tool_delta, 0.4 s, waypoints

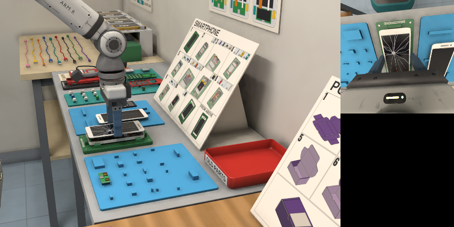R -148 446 1045, 0 100 0, -32 0 95, 72. Base. Camera 492, 0 37 93, 100 0 0

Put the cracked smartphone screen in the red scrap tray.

R475449470500499501493 B500500500
